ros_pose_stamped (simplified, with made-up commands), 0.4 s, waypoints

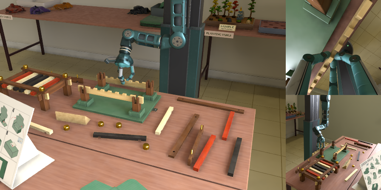R 187 -230 789, 0 -1 -100, -100 -1 0, 8, tips 0 -18 152, 8 5 149, -8 5 149. Base. Camera 1479 405 1466, -82 -33 -47, -38 93 0
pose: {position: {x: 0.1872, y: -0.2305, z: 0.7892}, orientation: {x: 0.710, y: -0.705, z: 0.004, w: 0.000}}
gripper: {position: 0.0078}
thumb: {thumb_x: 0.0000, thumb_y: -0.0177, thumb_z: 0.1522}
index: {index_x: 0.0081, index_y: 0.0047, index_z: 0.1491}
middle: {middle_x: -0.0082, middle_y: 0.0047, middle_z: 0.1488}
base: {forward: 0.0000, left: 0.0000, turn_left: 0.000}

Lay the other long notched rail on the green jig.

pose: {position: {x: 0.2180, y: -0.2140, z: 0.8800}, orientation: {x: 0.711, y: -0.704, z: 0.003, w: 0.000}}
gripper: {position: 0.0000}
thumb: {thumb_x: 0.0000, thumb_y: -0.0068, thumb_z: 0.1474}
index: {index_x: 0.0024, index_y: 0.0014, index_z: 0.1459}
middle: {middle_x: -0.0031, middle_y: 0.0014, middle_z: 0.1461}
base: {forward: -0.0001, left: 0.0000, turn_left: 0.000}
